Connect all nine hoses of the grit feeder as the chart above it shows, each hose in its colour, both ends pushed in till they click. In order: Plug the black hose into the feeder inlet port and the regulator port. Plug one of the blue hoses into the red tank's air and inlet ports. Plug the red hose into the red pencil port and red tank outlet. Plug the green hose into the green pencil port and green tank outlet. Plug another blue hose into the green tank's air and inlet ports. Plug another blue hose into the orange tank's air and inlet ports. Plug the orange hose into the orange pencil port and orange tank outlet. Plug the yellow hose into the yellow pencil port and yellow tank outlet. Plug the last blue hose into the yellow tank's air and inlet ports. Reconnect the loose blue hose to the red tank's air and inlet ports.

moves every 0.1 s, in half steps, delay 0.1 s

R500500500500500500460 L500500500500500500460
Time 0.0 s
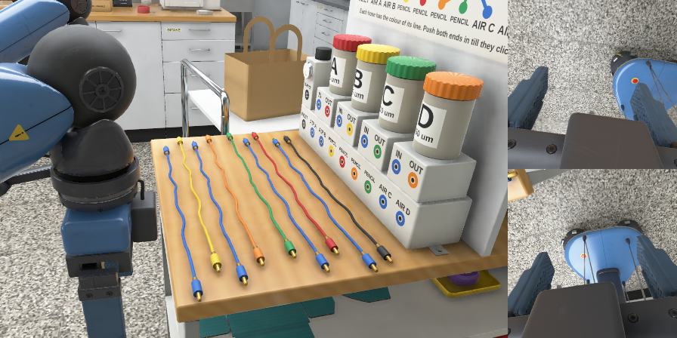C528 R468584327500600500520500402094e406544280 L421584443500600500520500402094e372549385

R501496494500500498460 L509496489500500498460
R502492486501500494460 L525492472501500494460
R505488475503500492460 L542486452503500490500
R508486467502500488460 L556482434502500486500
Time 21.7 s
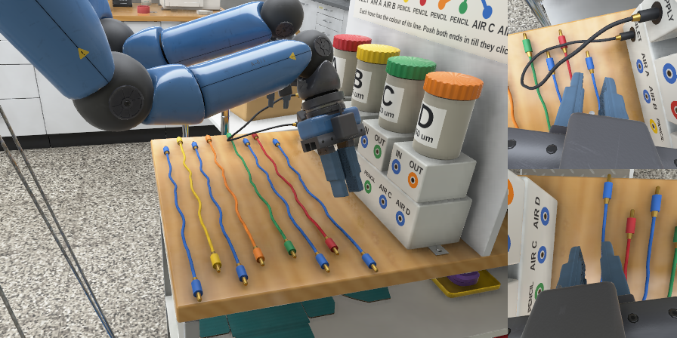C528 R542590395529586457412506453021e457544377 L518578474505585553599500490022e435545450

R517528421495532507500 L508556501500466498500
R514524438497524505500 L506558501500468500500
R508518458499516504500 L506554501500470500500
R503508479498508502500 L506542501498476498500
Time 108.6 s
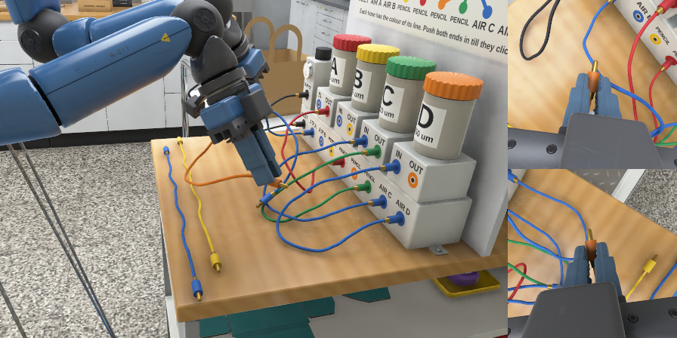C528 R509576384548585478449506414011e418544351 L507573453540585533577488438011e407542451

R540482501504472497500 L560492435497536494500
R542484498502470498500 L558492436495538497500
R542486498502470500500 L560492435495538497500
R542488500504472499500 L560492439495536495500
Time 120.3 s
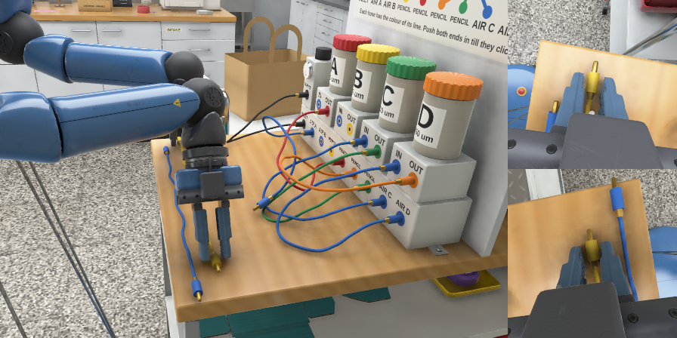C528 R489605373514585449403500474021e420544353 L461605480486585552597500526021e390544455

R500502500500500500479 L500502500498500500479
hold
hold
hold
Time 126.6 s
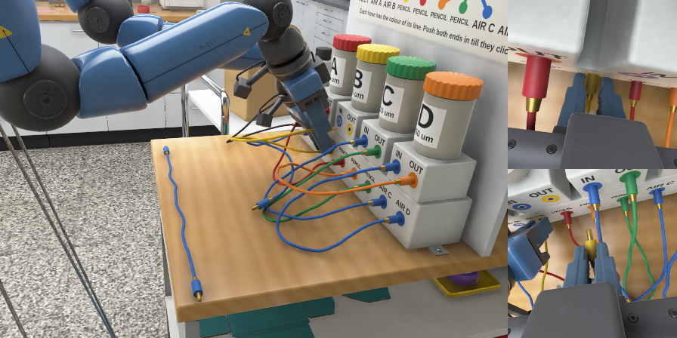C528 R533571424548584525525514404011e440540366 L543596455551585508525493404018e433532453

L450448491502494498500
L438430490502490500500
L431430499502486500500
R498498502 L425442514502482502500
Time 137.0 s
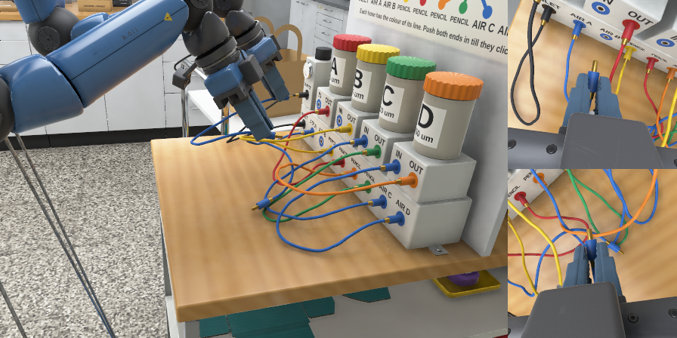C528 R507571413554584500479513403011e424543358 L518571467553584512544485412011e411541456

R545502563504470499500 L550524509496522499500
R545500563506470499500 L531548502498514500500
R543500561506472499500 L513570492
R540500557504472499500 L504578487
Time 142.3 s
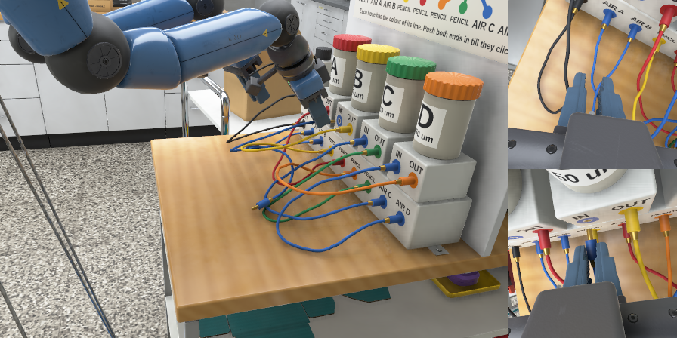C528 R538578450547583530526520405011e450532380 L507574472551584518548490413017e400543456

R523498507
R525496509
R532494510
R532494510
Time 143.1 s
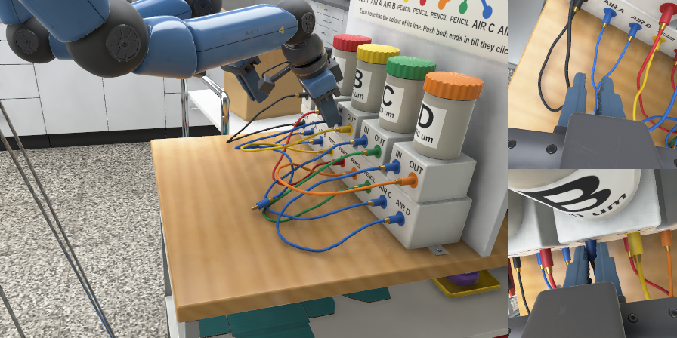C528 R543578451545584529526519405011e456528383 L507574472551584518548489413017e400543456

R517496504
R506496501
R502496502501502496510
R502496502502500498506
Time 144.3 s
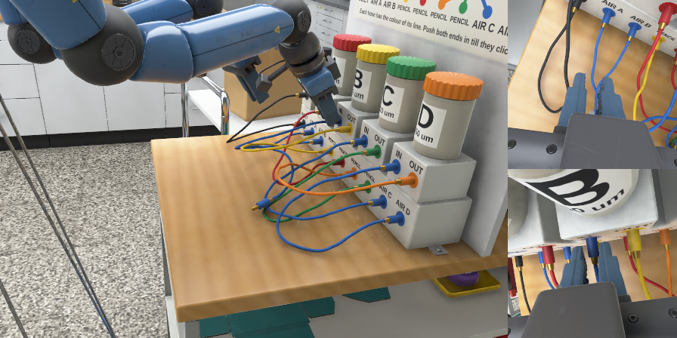C528 R541576451547583530526519405017e453531381 L507574472551584518547490412021e399543455

R430474457492500497540 L464486491504510501500
R423480452492500499540 L458482490504512501500
R420484448492502499540 L454480488504512501500
R420486448492502497540 L452480488506512503500
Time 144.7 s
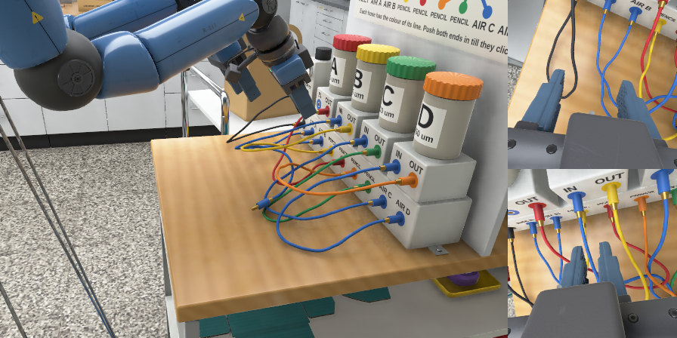C528 R526570442548584525526513404017e441538374 L499571470551584516541493409060e392544455

R423486450490500497540 L452482488506514503500
R421484450490500497500 L456482488504512501500
R423484450492500499500 L460484489504510501500
R427486453492500499500 L469486492504510501500
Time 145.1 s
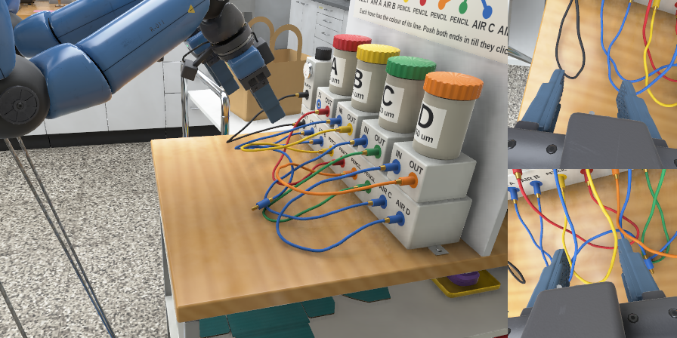C528 R509567431550584519526506404060e428542363 L488567467551584515532497405060e383544454

R438490462492500499500 L475490493502508502500
R456494472494500499500 L483494494
R476496483 L490496497500502502500
R491498493
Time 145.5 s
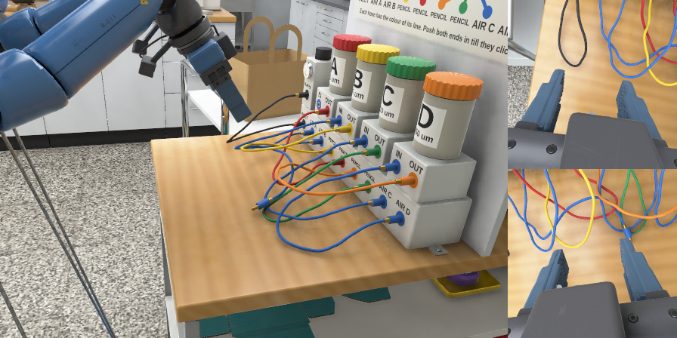C528 R495564422551585515526501403060e420544354 L482564466552585514527500404060e378543454

hold
hold
hold
L518506502500500500460
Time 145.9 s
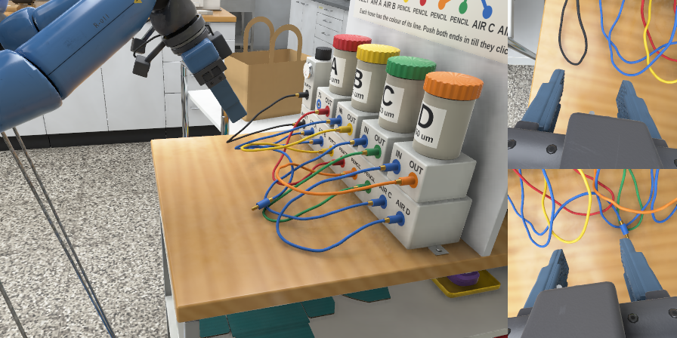C528 R494564421551585514526500403060e419544353 L482564466551585514526500403060e378543454

R498500500 L539516503500500500460
L559524504500500500460
L574528506
L580530507502500500460
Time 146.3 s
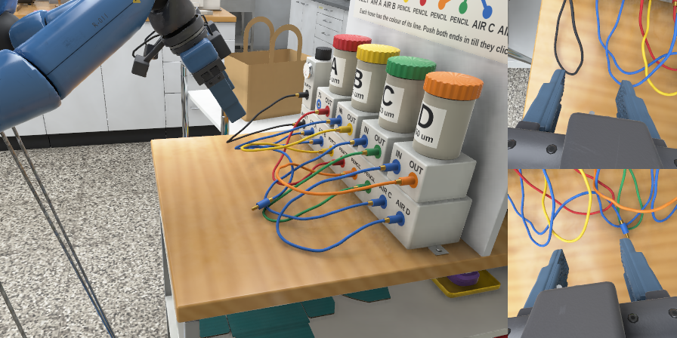C528 R494564421551585514526500403060e419544353 L488566466551585514526500403059e385544455

L580532507502500500463
L580532507
L578534508
L568540507
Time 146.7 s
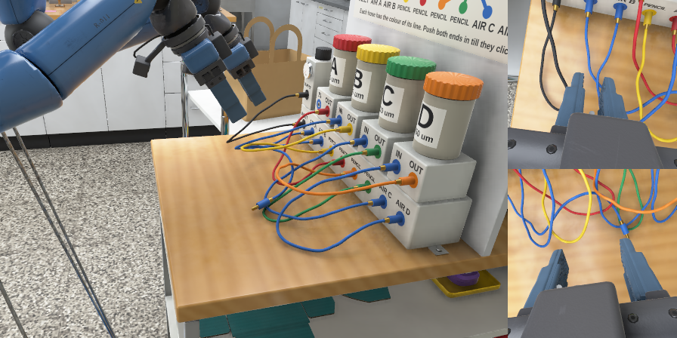C528 R494564421551585514526500403060e419544353 L506574468551585514526501403020e400543455

L555546507
L545552506
L535556507
L527558506
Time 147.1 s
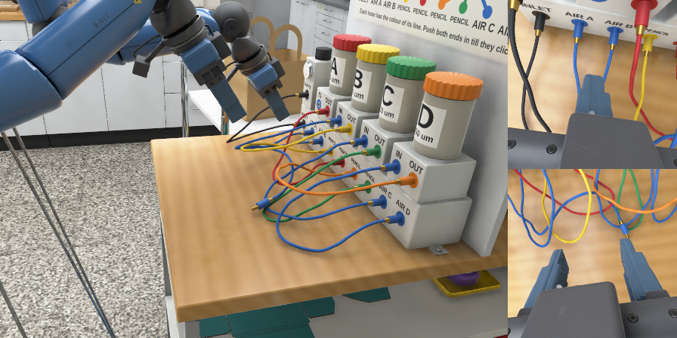C528 R494564421551585514526500403060e419544353 L520583469551585514526501403000e412541456

L519554505
L510548503
L504544501
L502538502
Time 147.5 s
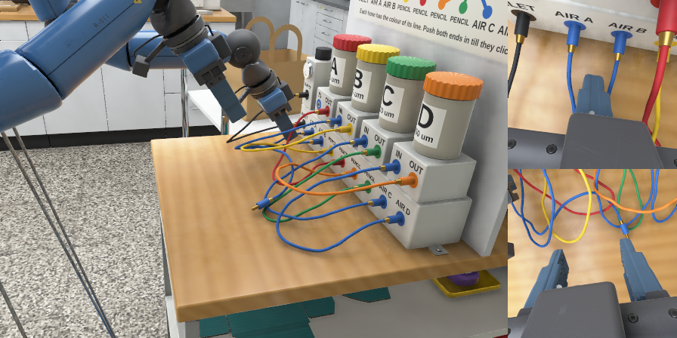C528 R494564421551585514526500403060e419544353 L526597471551585514526501403000e417540457

L500532500
L500520500
hold
hold
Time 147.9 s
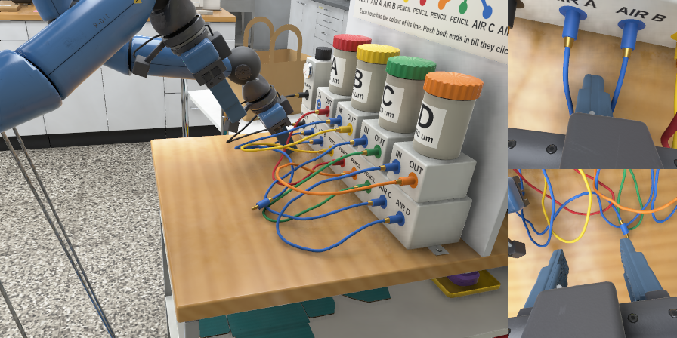C528 R494564421551585514526500403060e419544353 L526604471551585514526501403000e418539457

hold
hold
L482500500497500506500
L466500503495500511500
L458502502496500515500
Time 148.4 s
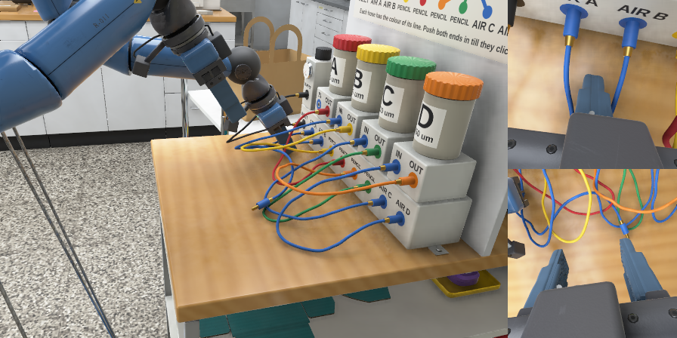C528 R494564421551585514526500403060e419544353 L525604471549586514526500403000e417539457

L458502502496500517500
L460502499496500517500
L463502497494500517500
L465502495494500517500
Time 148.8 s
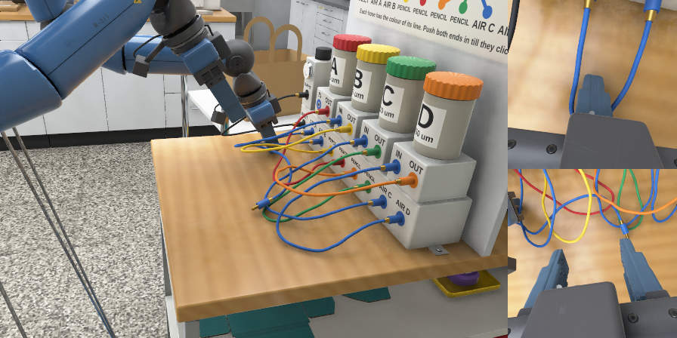C528 R494564421551585514526500403060e419544353 L517605471541591511526500403000e414540457

L467502492496500517500
L467502492496500517500
L465502493496500517500
L465502493496500517500
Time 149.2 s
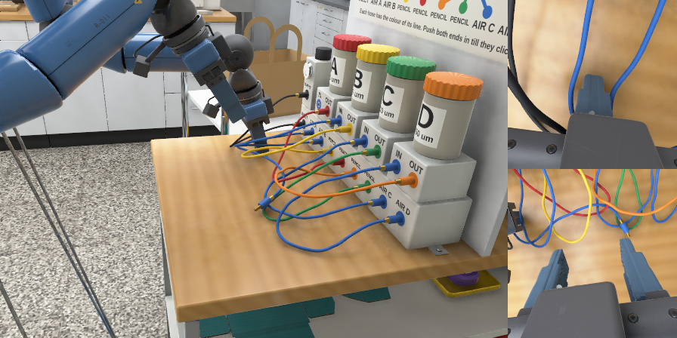C528 R494564421551585514526500403060e419544353 L509605470528596507526500403000e413541457

L465502493496500517500
L465500493496500515500
L464500491497500510500
L462500491497500506500
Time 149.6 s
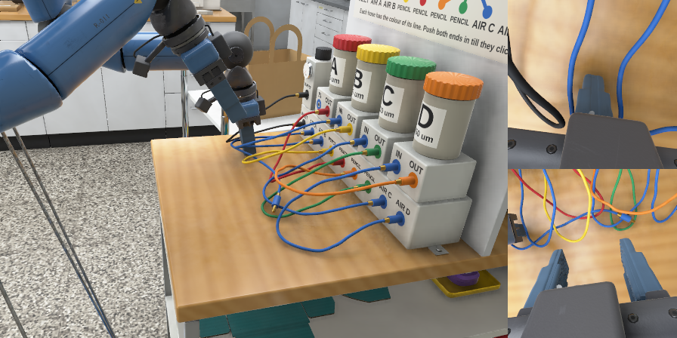C528 R494564421551585514526500403060e419544353 L501605468516599504526500403000e413541457

L462500491499500504500
L462500491499498504500
L460500489
L462500491500500502500
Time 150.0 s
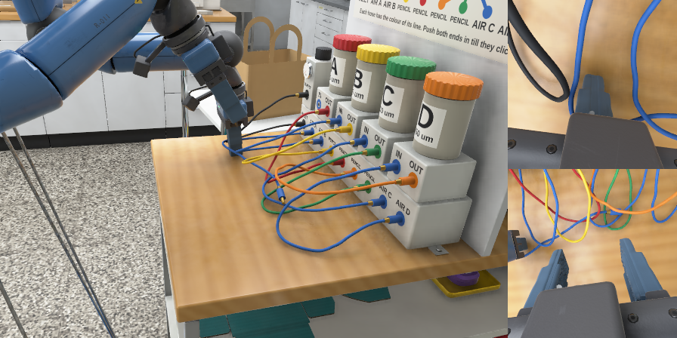C528 R494564421551585514526500403060e419544353 L494606466512599503526500403000e407542456

L467502492501500504500
L475502493
hold
hold
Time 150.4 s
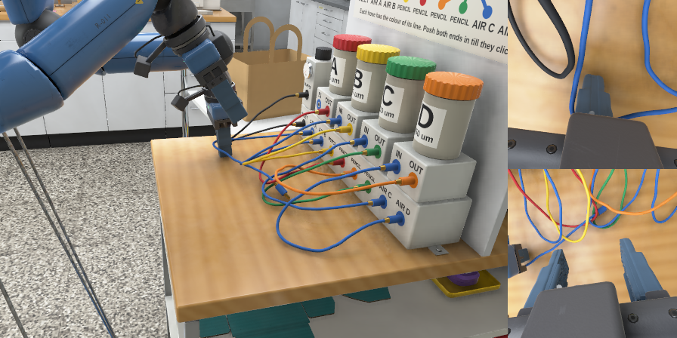C528 R494564421551585514526500403060e419544353 L488606465511599503526500403000e402543456

hold
hold
hold
L504500501
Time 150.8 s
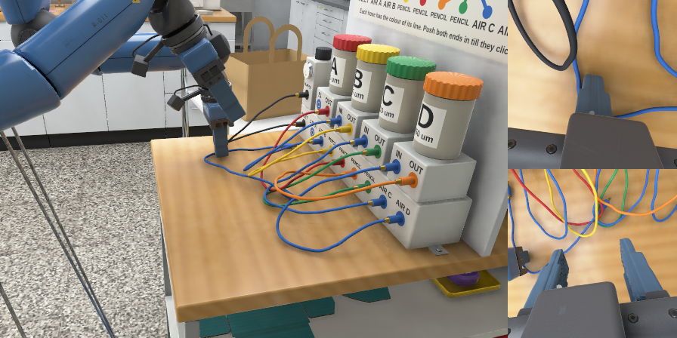C528 R493564421551585514526500403060e419544353 L487606465510599503526500403000e401543456

L504500501
hold
hold
hold
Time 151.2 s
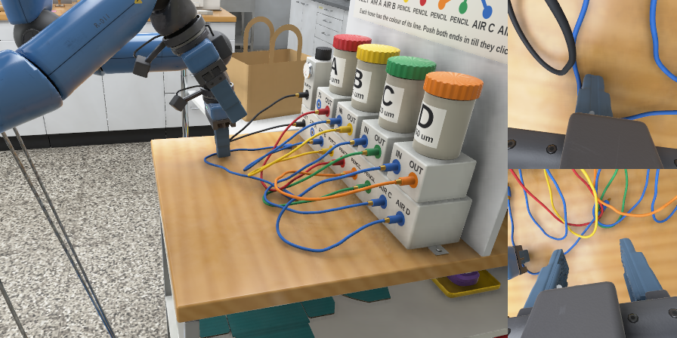C528 R494564421551585514526500403060e419544353 L488606465510599503526500403000e402543456

R501502490500506500461 L499478494501506496519
R501504478500510500500 L500458488501512490500
R499504466500516500500 L501454480502518486500
R498506456500522500500 L504460473502522482500
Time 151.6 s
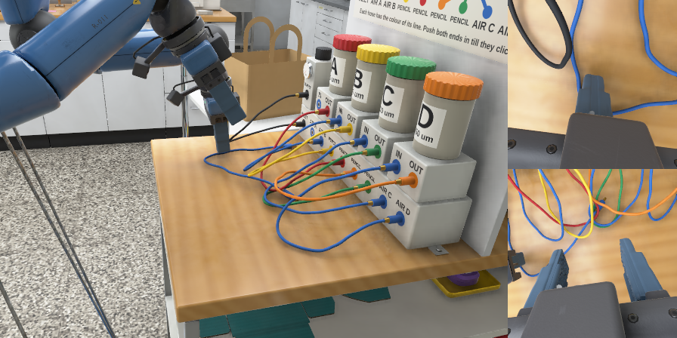C528 R494564420552585513523500403060e418544352 L487602464513599503523500403000e399543456

R499508448500524500500 L506474469499526480500
R498508444498526500500 L508486467499530480500
R500508443498528500500 L509490464499532480500
R501510445500528500500 L510490466497530480500
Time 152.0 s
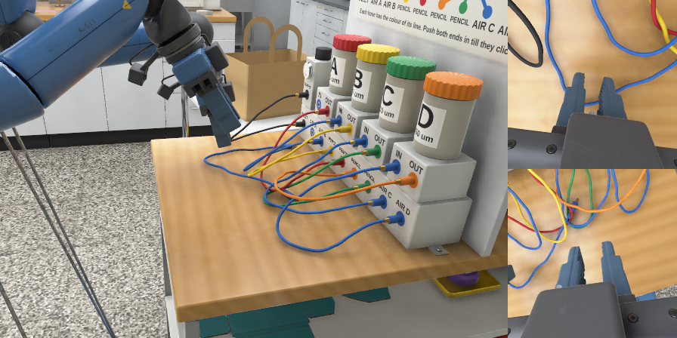C528 R494566408553585503504500400021e415544348 L489595457528596499502499400019e392544455

R500510443500526500500 L510490466497530480500
R498508444500526500500 L508492467499530480500
R498508444500528500500 L508492467497530480500
R498508444498528500500 L508496471496528482500
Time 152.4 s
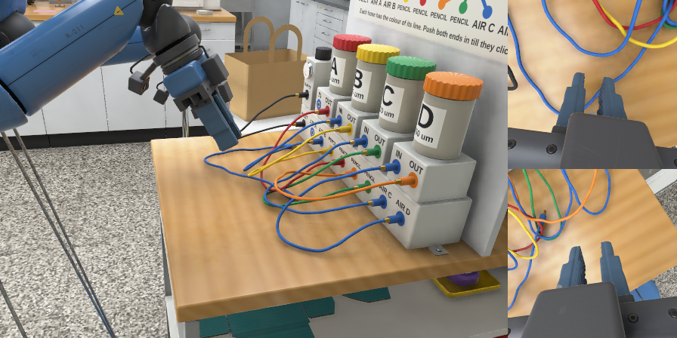C528 R494568397552585493486500401021e411544345 L491593450540591491481499402019e387544455

R498508444498526500500 L509502475494526485500
R498510444500526500500 L509506477492526485500
R498510444500528500500 L511508476492526485500
R499508446500528498500 L509508475492526487500
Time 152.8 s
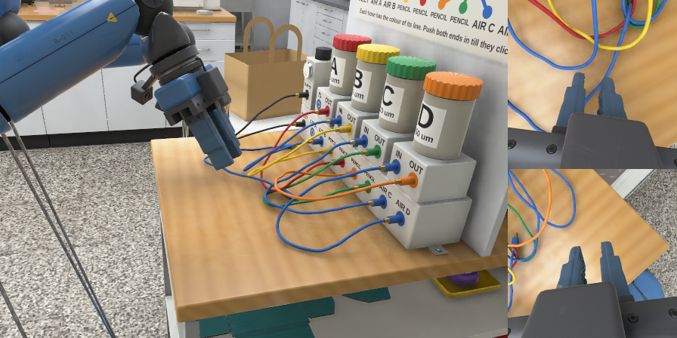C528 R493570383549585481464500407021e408543342 L493593443549584476458499409019e384544455

R497508450498524500500 L509506477492526487500
R496506456498520500500 L509506477492524487500
R498504468500516500500 L507504481494518489500
R499504480500510500500 L504502487495514491500
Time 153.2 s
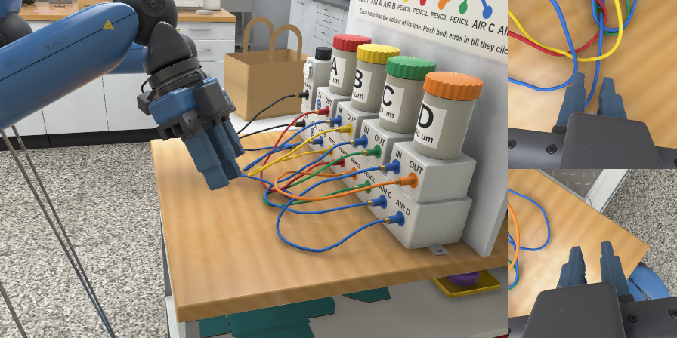C528 R493572371545585472447500415021e405543342 L495595438551577462441499419019e385544454

R501502490
R499500496500502500500
L500500500
hold
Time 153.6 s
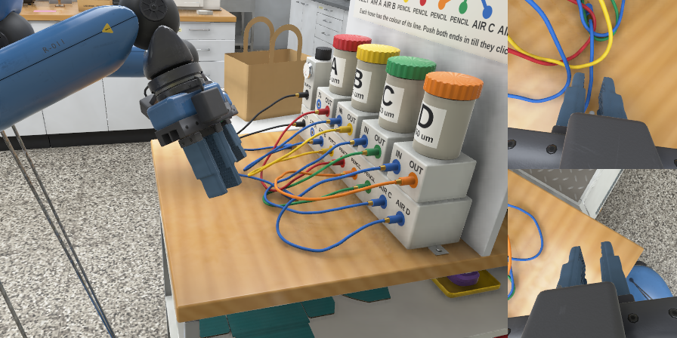C528 R493573369543585470443500418021e404543342 L496595436552574457436500423019e386544454

hold
hold
L498500498
L496500499
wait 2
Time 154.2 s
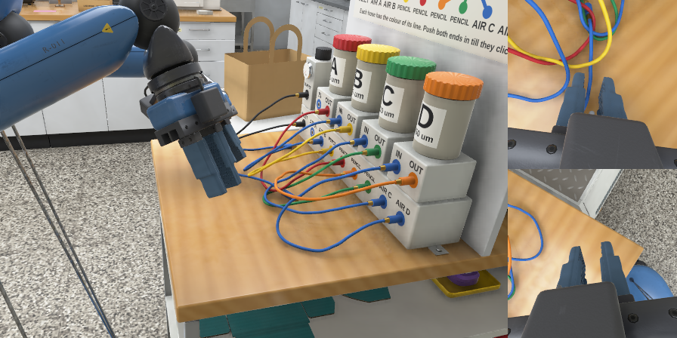C528 R493573369543585470443500418021e404543342 L495595436552574457436500423019e385544454

hold
L504516497
L505532495500502500500
L507534495
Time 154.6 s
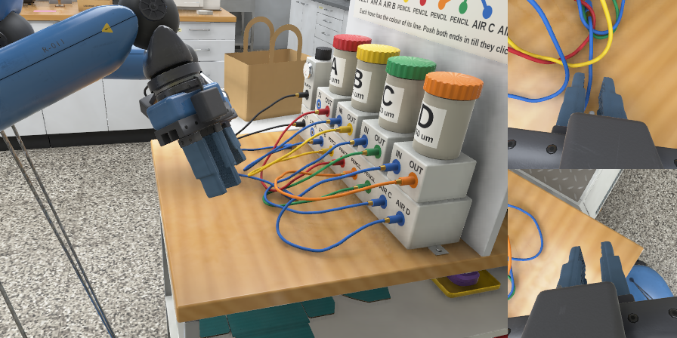C528 R493573369543585470443500418021e404543342 L495598435551574457436500423019e386544454

L505528495
L504520497
L500510500
hold
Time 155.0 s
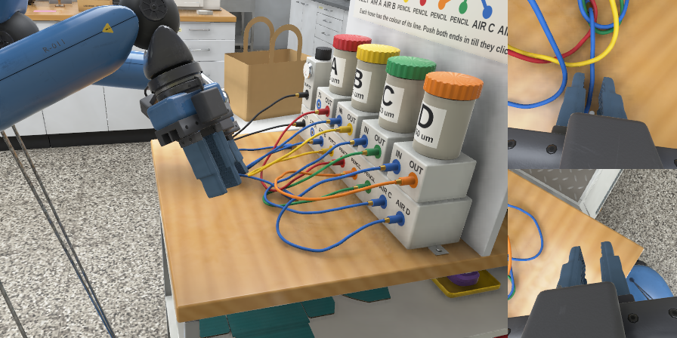C528 R493573369543585470443500418021e404543342 L497603435551574456435500424019e388544455

hold
L500500500500500500497
hold
hold
hold
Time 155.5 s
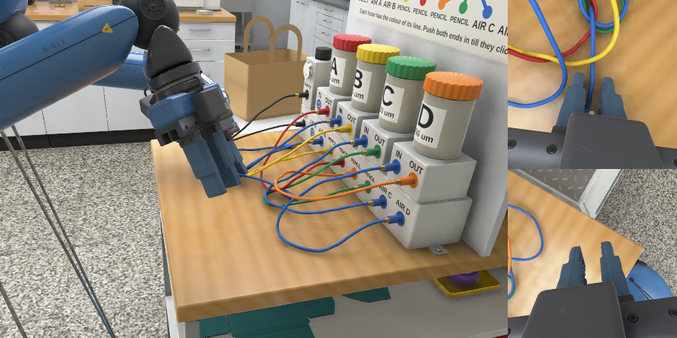C528 R493573369543585470443500418021e404543342 L497604435551574457435500424019e388544455

L500498500500500500497
hold
L500500500500500500497
hold
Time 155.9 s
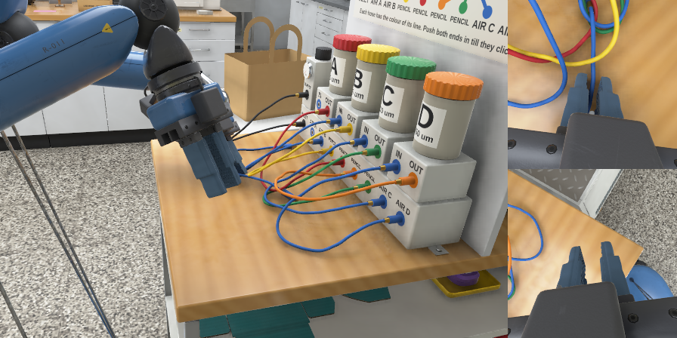C528 R493573369543585470443500418021e404543342 L497604435551574457435500424011e388544455

L500500500500500500497
hold
L500498500500500500497
hold
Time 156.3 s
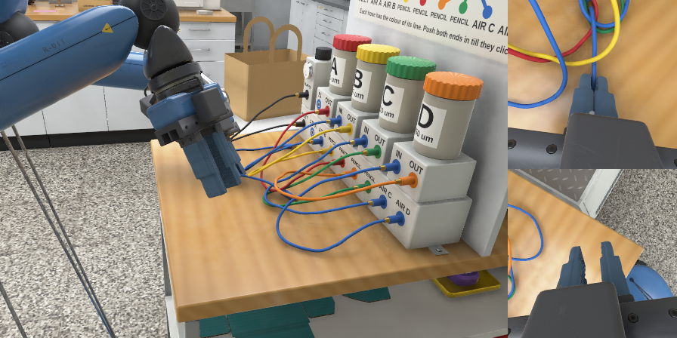C528 R493573369543585470443500418021e404543342 L497604435551574457435500424004e388544455

hold
hold
hold
L500500500500500500508
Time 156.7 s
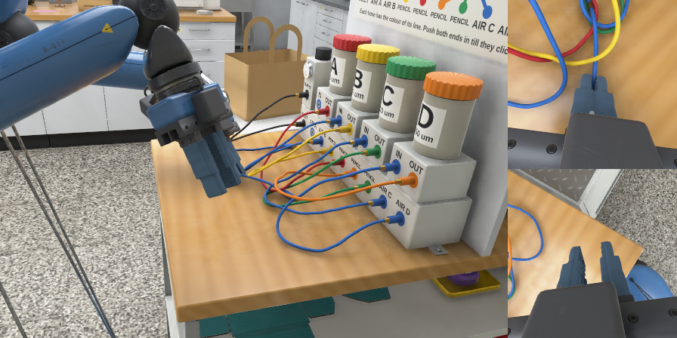C528 R493573369543585470443500418021e404543342 L497603435551574457435500424004e388544455

hold
hold
hold
hold
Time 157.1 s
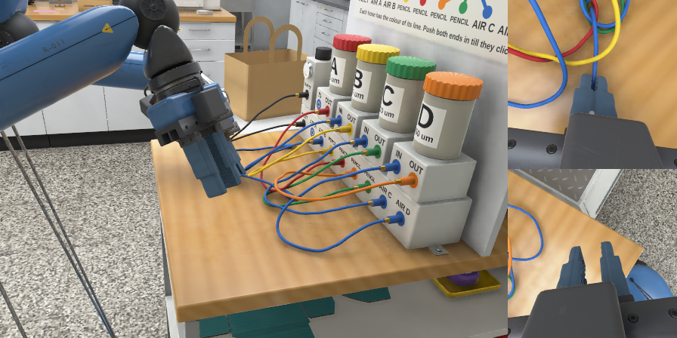C528 R493573369543585470443500418021e404543342 L497604435551574457435500424005e388544455

L499484494500492500500
L499466490500486500500
L498458488500482500500
L498454486500480500500
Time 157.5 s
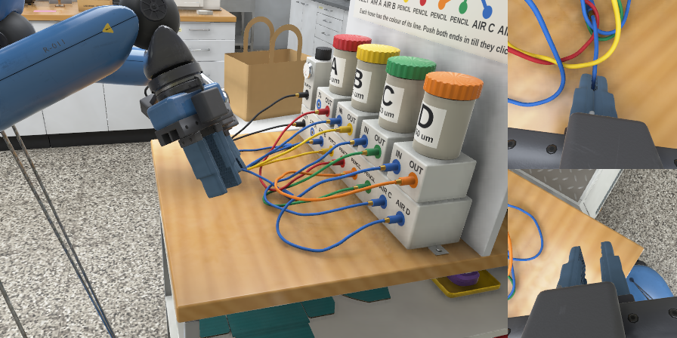C528 R493573369543585470443500418021e404543342 L497600434553574460440500420005e386544455

L498450486500480500500
L496452488500482500500
L494454489500484498500
L492454489500486498500
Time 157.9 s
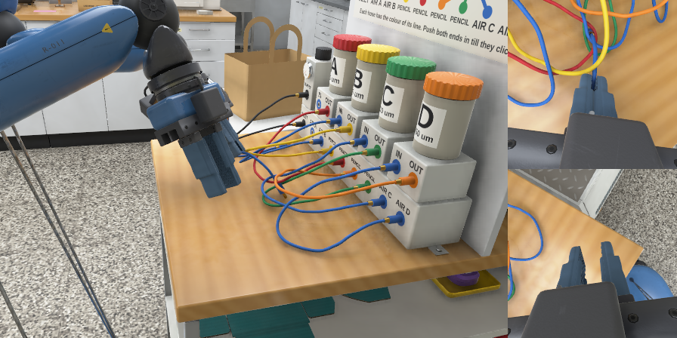C528 R493573369543585470443500418021e404543342 L496589431559574468452500412005e382544455

L491454491498488498500
L489456493498490498500
L487458494500492498500
L485456494499494496500
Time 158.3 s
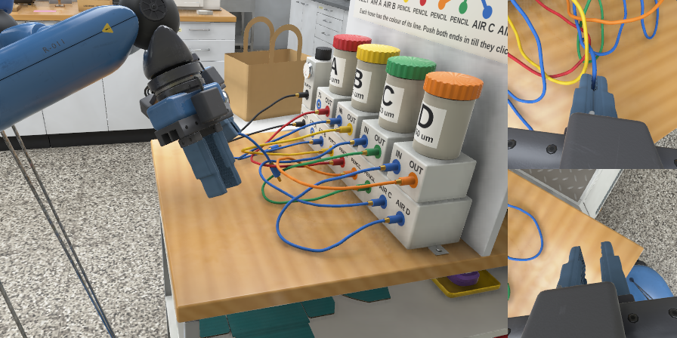C528 R493573369543585470443500418021e404543342 L494580429563573474461500408005e378543456

L485454494499494496500
L487456494497494496500
L485456494498494498500
L485456494500492498500
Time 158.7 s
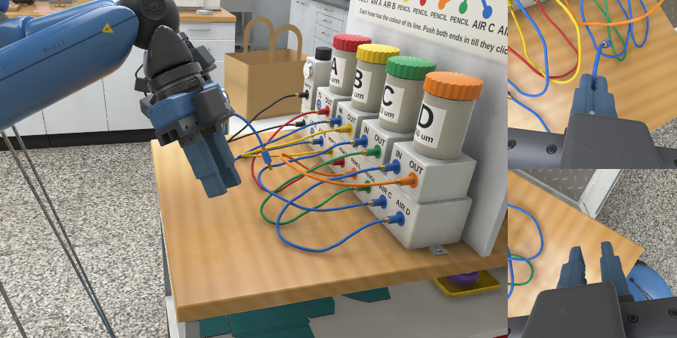C528 R493573369543585470443500418021e404543342 L491570428566571476466500406005e375543458

L487456494499492496500
L487458494499494496500
L487460496498494498500
L489466495498494498500
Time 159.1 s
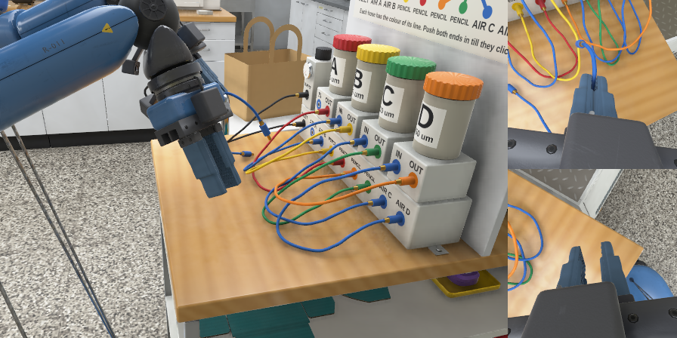C528 R493573369543585470443500418021e404543342 L488560426569570480471501404005e374543459

L494480497
hold
hold
hold
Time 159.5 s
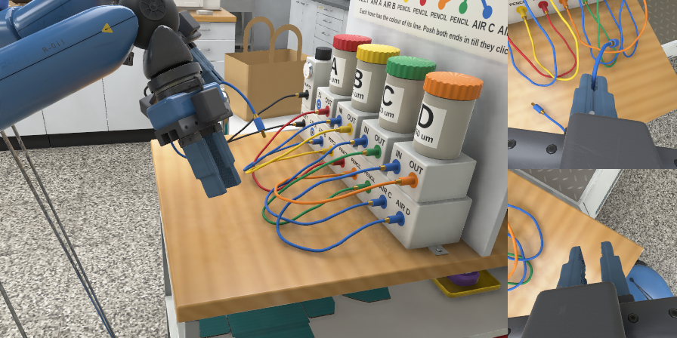C528 R493573369543585470443500418021e404543342 L486555426570569481474500403005e374543460

hold
hold
L500500500
hold
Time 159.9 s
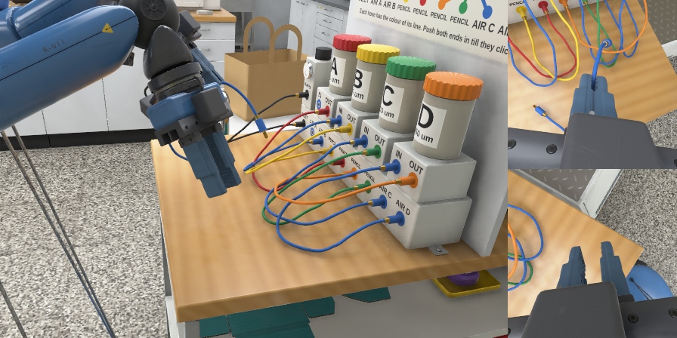C528 R493573369543585470443500418021e404543342 L486555426570569481474500403005e374543459

hold
hold
hold
hold
